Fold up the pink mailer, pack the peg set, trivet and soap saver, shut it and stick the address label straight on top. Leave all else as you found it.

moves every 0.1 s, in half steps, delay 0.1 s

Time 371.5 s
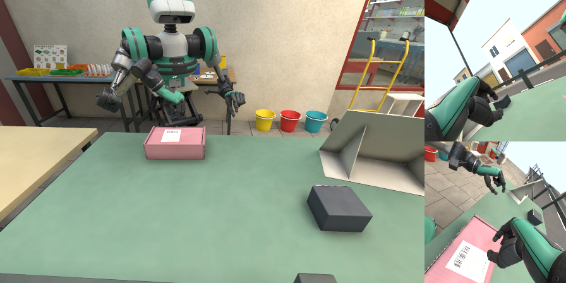C532 R469584439499600507600501504011t515528624i515565625m506544574r490540566l479539559e381580470 L530586456514559421474579555011t515472624i515434626m507456574r490460566l478461559e524597590

B543553523
L500500500 B542553523
B541551523
B539548521
B536544519
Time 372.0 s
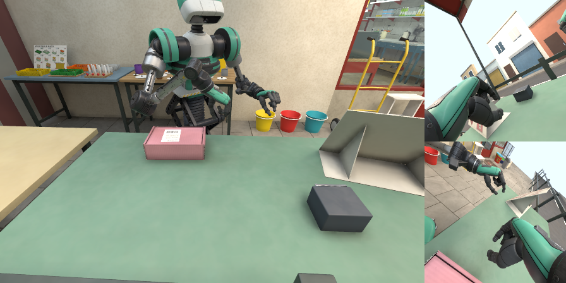C532 R513584438498600507599501512011t515528624i515565625m506544574r490540566l479539559e423580462 L572586460520559422470579553011t515472624i515434626m507456574r490460566l478461559e556597593

B531539517
B526533515
B521525511
B515518508
B508510505
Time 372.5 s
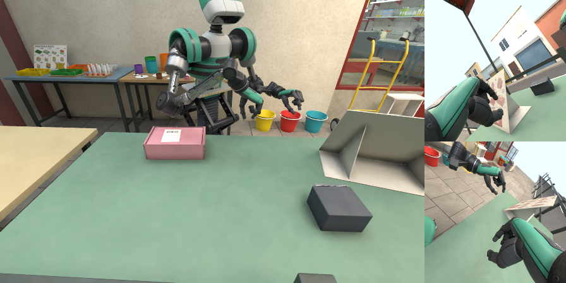C532 R542584439498600507598501517011t515528624i515565625m506544574r490540566l479539559e452580458 L600586464524559423467579551011t515472624i515434626m507456574r490460566l478461559e578597597

hold
R494498501
hold
hold
hold
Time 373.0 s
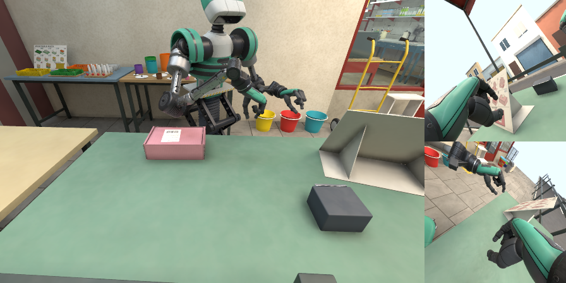C532 R543584439498600507598501518011t515528624i515565625m506544574r490540566l479539559e456579458 L601586465525559423467580551011t515472624i515434626m507456574r490460566l478461559e580597598

hold
hold
hold
R517484483508512496500t500493500i500506500
R533470465516526490500t500488500i500512500
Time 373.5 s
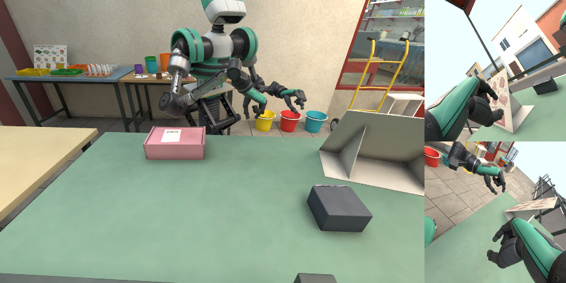C532 R544584439498600507598501517011t515528624i515566625m506544574r490540566l479539559e456580458 L601586465525559423467580551011t515472624i515434626m507456574r490460566l478461559e580597598

R542462454520532488500t500486500i500514500
R541464456520534488500i500509500
R541460456520534488500
R540460457520534488500t500499500
R540462457520532488500
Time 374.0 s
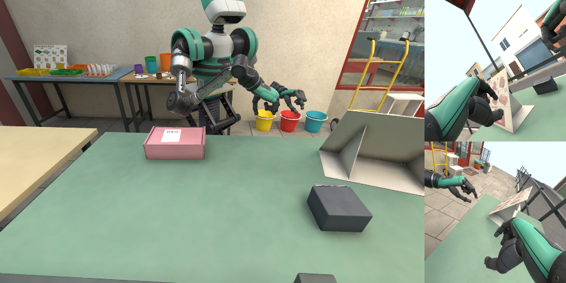C532 R555574429512596524599491488033t515513624i515580625m506544574r490540566l479539559e465577455 L601586465525559423467579551011t515472624i515434626m507456574r490460566l478461559e580597598

R540464457520532488500
R538468459519534490500
R537470463517534488500
R536472465519534487500
R535476469520534488500
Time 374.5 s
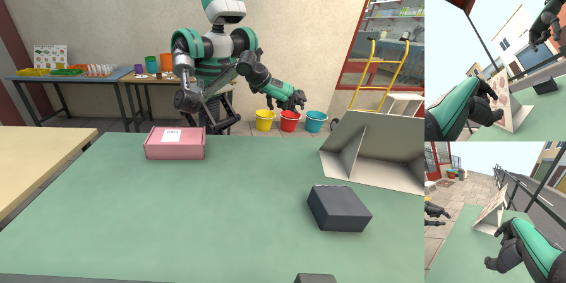C532 R566565419529589535590487459033t515513624i515580625m506544574r490540566l479539559e474574454 L601586465525559423467579551011t515472624i515434626m507456574r490460566l478461559e580597598

R534480474520532488500
R533486478520532488500
R531490481520534488500
R529494483519534490500
R530494486519534490500
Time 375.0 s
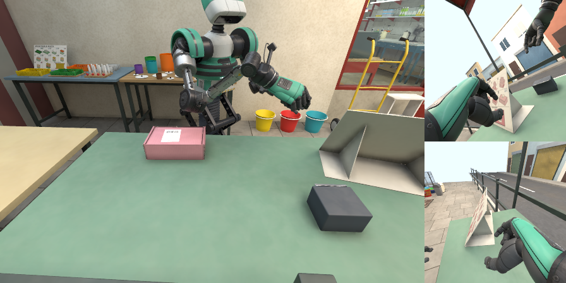C532 R575561413549578540573489433033t515513624i515580625m506544574r490540566l479539559e479574455 L602586465525559423467579551011t515472624i515434626m507456574r490460566l478461559e580597598

R529496487520532488500
R529498490520532488500
R528502491520534488500
R528502494520534488500
R528504494520534488500
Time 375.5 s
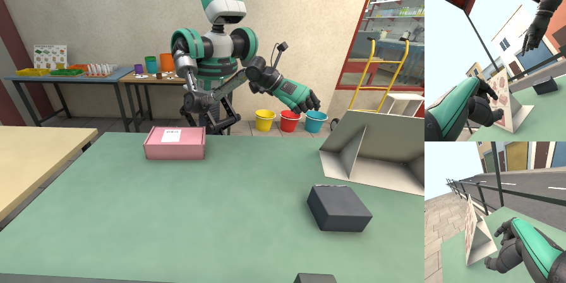C532 R583560410567565537550498413033t515513624i515580625m506544574r490540566l479539559e483577459 L601586465525559423467579551011t515472624i515434626m507456574r490460566l478461559e580597598

R528504494519532490500
R527504496519532490500e515512517
R528506497520532488500e507508511
R527506499520534488500e502504504
R527506499520534488500e505502504
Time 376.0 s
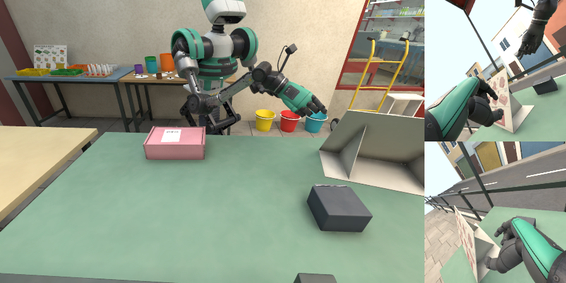C532 R591561408581552526524511404033t515513624i515580625m506544574r490540566l479539559e487581463 L602586465525559423467579551011t515472624i515434626m507456574r490460566l478461559e580597598

R527506499520534488500e507500503
R528506497520532488500e507494498
R528506497520532488500e506488492
R527506499520534488500e508486491
R527506499520534488500e518488497
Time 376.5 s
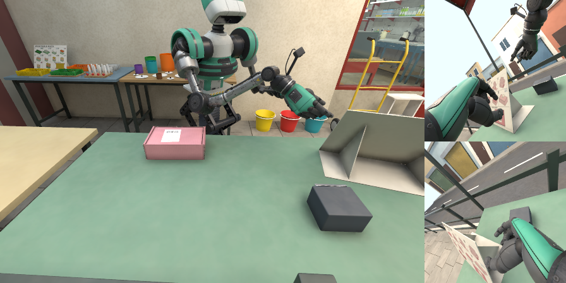C532 R598562407591540510498528404033t515513624i515580625m506544574r490540566l479539559e489580463 L602586465525559423467579551011t515472624i515434626m507456574r490460566l478461559e580597598

R527506499522532489500e523486498
R528508500522532489500e523480493
R530504498520534488500e523474490
R527504499519532490500e523472490
R517502498513520493500e516480493
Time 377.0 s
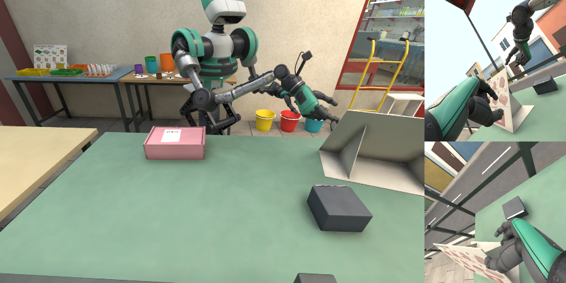C532 R606564406594531489475546415033t515513624i515580625m506544574r490540566l479539559e494575461 L602586465525559423467579551011t515472624i515434626m507456574r490460566l478461559e580597598

hold
R500500500
hold
R502500501t500503500i500497500
R511504506t500505500i500492500
R521506512500498500500t500505500i500495500
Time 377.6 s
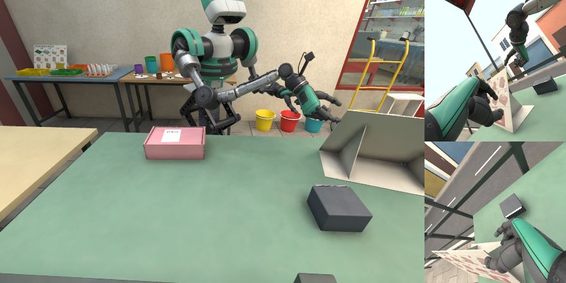C532 R607564406594530485471550419032t515514624i515580625m506544574r490540566l479539559e496573461 L601586465525559423467579551011t515472624i515434626m507456574r490460566l478461559e580597598

R526508516500496500500t500504500i500495500
R527508514t500504500i500495500
R528508507i500496500
R528508500t500504500
R529508496t500502500i500497500
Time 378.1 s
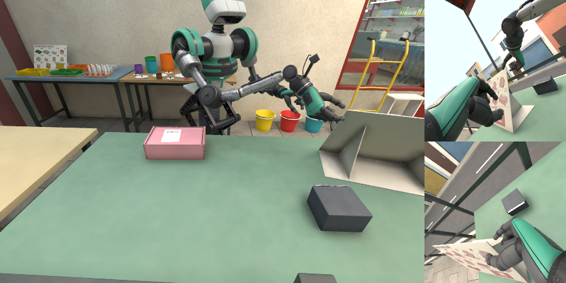C532 R614566409595530487473550418021t515521624i515571625m506544574r490540566l479539559e500572463 L601586465525559423467579551011t515472624i515434626m507456574r490460566l478461559e580597598

R529510496t500509499i501489498m500500498r500500498l500500499
R531508497t500501500i500499500m499500500r499500500l500500501
R528508497i499504500m500500501r500500501l500500501
R517504498i499506501r500500501
hold
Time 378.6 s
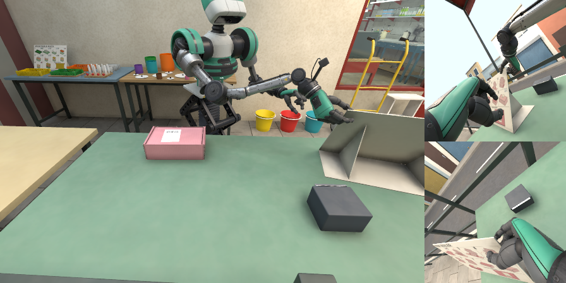C532 R621568408595530487473550418015t515525624i515567625m506544574r490540566l478539560e507568465 L602586465525559423467579551011t515472624i515434626m507456574r490460566l478461559e580597598

R500500500
hold
Rt500503500i500497500
Rt500505500i500494500
R500500500
Rt499504500i500494500
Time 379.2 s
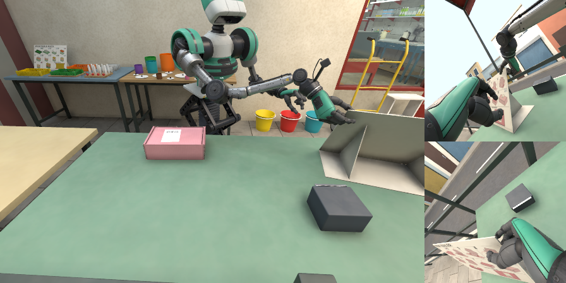C532 R622569408594530486472550418012t515527624i515566626m506544574r490540566l478539560e507567465 L601586465525559423467579551011t515472624i515434626m507456574r490460566l478461559e580597598

Rt500503500i501494500
Rt500504500i501494500
Rt500504500i501494500
Rt500504500i501494500
Rt500504500i501494500
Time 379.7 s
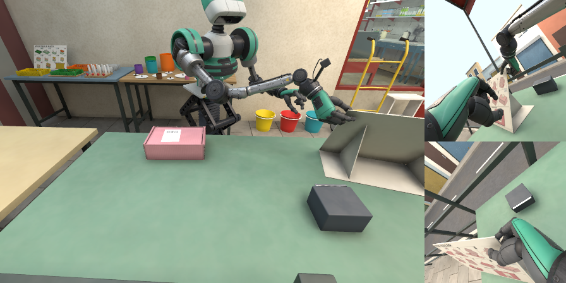C532 R622569408594530486472550418002t515533624i516557626m506544574r490540566l478539560e507567465 L601586465525559423467579551011t515472624i515434626m507456574r490460566l478461559e580597598

Rt500504500i501494499
Rt500504500i500499499
Rt500504500
Rt500502499i500497499l500500499
Rt500507497i501490497m500500498r500500498l500500498
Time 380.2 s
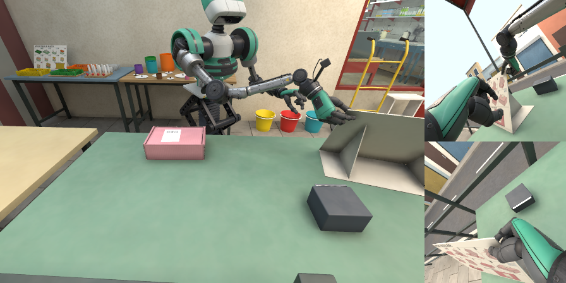C532 R622569408595530486472550418000t515538625i517554625m506544575r490540566l478539560e507567465 L601586465525559423467579551011t515472624i515434626m507456574r490460566l478461559e580597598

Rt501511496i502485495m500500497r500500497l501500497
Rt501513495i502486494m500500497r500500497
Rt501511496i502489496m500500497r500500497l501501497
Rt501507498i501494498m500500497r500500497
Rt501505499i501495499m500500497r500500497l500500498
Rm500500497r500500497l500500498
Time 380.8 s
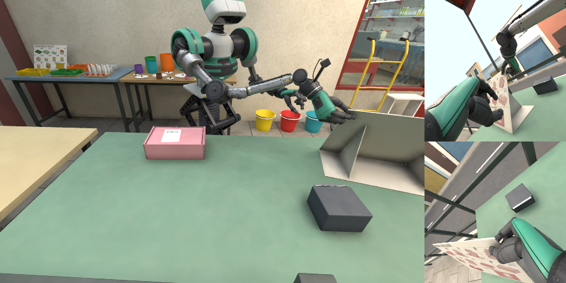C532 R622569408594530486472550418000t515538624i517552625m506544569r490540561l479540555e507567465 L601586465525559423467579551011t515472624i515434626m507456574r490460566l478461559e580597598

Ri501494498m500500497r500501498
Rm500500497l500501498
B498498500
B493493500
B487487500
Rt500507498r499501499 B482482500
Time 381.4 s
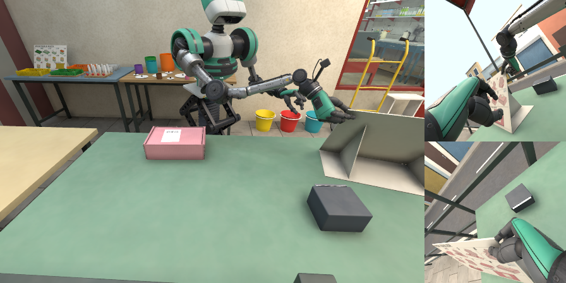C532 R622569408594530487472550418000t516537624i517551625m506544565r490541559l478541553e506567465 L601586465524559423466579551011t515472624i515434626m507456574r490460566l478461559e579597598

Rt500509497i501493497m500501499 B477477499
Rt500507498i501494498r500501498l500501499 B472472499
Rt500506498i501495498r500501499 B468468499
Rt500507498i501494498 B465465499
Rt500506498i501495498m500500501l501499501 B462462499
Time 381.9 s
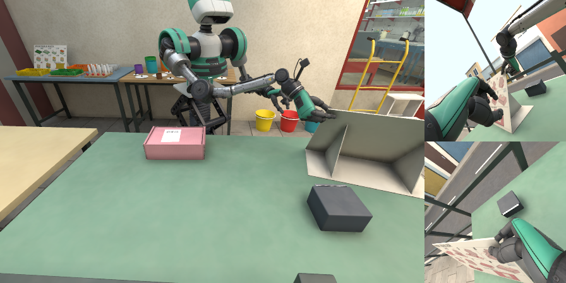C532 R603569410594530486472550418000t516537624i517551625m506545564r490542557l478542552e488567467 L583586467524559423467579551011t515472624i515434626m507456574r490460566l478461559e562597599

Rr500500501 B460459500
B458457500
B457457499
B457457499
B458458499
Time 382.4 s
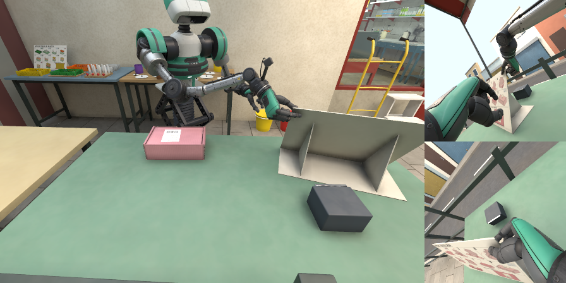C532 R574569412594530486472550418000t515537624i517552625m506545565r490542558l479541553e459567469 L553586469524559423467579551011t515472624i515434626m507456574r490460566l478461559e533597602

B459459499
B461461499
B464463499
B467467499
B471471500
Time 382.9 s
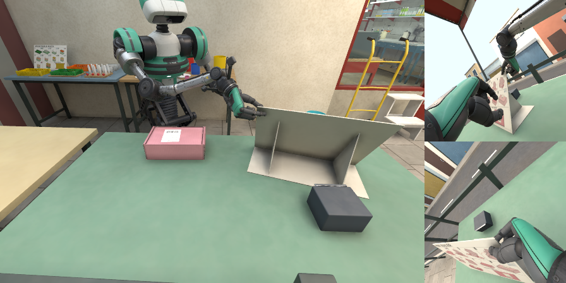C532 R544569415594530486472550418000t515538624i517552625m506545565r490542558l479541553e430567472 L524586472524559423467580551011t515472624i515434626m507456574r490460566l478461559e504597604

B475475500
B480480500
B486486499
B491491500
hold
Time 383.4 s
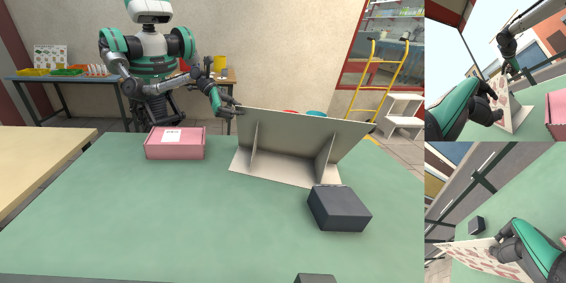C532 R527568416594530486472550418000t515538624i517552625m506545565r490542558l479541553e413567474 L507586473524559423467580551011t515472624i515434626m507456574r490460566l478461559e487597606

hold
hold
hold
hold
hold
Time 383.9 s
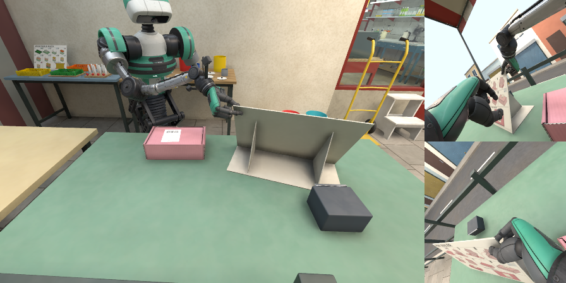C532 R526569416594530486472550418000t515538624i517552625m506545565r490542558l479541553e412567474 L506586474524559423467579551011t515472624i515434626m507456574r490460566l478461559e486597606

hold
Rt501504499i501494498
Rt500502499i500497499
Rt500499500i500501500
hold
Rt500499500i500502500
Rt500498500i500502500
Rt500496500i500503500
Rt500491500i499511500m500500502r500500502l500499502
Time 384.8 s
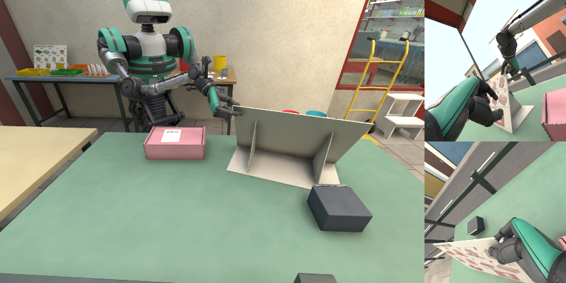C532 R526569416594530486472550418000t515536624i517554625m506545565r490542558l479541553e412567474 L506586474524559423467579551011t515472624i515434626m507456574r490460566l478461559e486597606

Rt500486500i498516500m500501504r500500503l500499504
Rt500483500i499519500m500499506r500498505l500499503
Rt500485500i499516500m500500504r500498504
Rt500492500r500498503l500500502
Rm500499503r500500502
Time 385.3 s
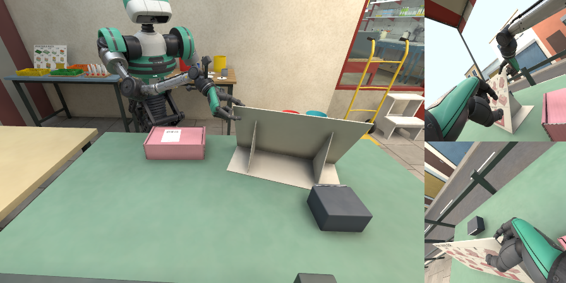C532 R526569416594530486472550418028t515517624i515576626m506544571r490541563l478539556e412567474 L506586474524559423467579551011t515472624i515434626m507456574r490460566l478461559e486597606

Rt500499500r500500502
Rl500500502
hold
Rl501500501
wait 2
R497498500
R494498501
R486496502
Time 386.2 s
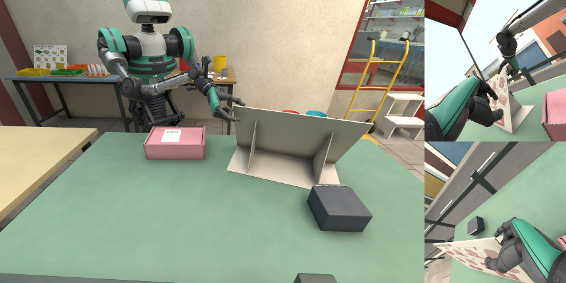C532 R526568416594530486472550418033t515513624i515580625m506543574r490540566l479539559e412567474 L506586474524559423467579551011t515472624i515434626m507456574r490460566l478461559e486597606

R479492504
R467488507
R454484509
R443482511e449520480
R437478511e437512470
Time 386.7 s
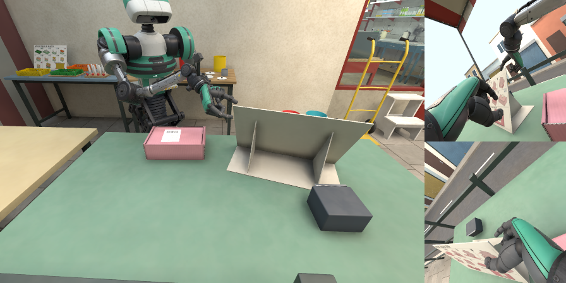C532 R518566418594530485472550418033t515513624i515580625m506543574r490540566l479539559e406572473 L506586474524559423467579551011t515472624i515434626m507456574r490460566l478461559e486597606

R450484509e450506476
R475492506
hold
hold
hold
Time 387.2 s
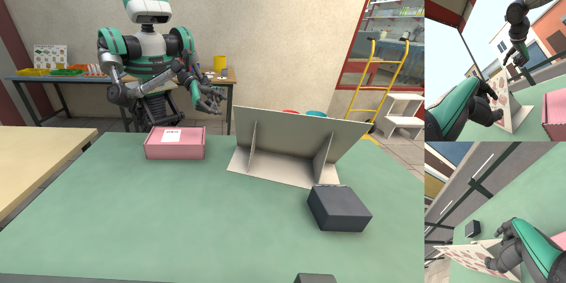C532 R510563419594530486472550418033t515513624i515580625m506543574r490540566l479539559e397573469 L506586474524559423467579551011t515472624i515434626m507456574r490460566l478461559e486597606

R498500499
hold
hold
hold
hold
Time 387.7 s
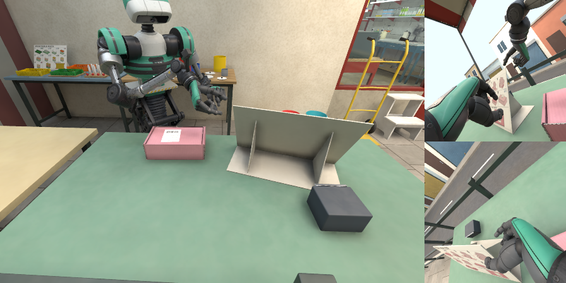C532 R510564419594530486472550418033t515513624i515580625m506543574r490540566l479539559e397573469 L506586474524559423467579551011t515472624i515434626m507456574r490460566l478461559e486597606

hold
hold
hold
hold
hold
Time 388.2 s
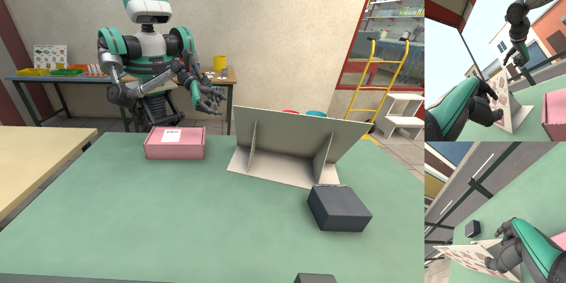C532 R510564419594530486472550418033t515513624i515580625m506543574r490540566l479539559e397573469 L506586474524559423467579551011t515472624i515434626m507456574r490460566l478461559e486597606

done
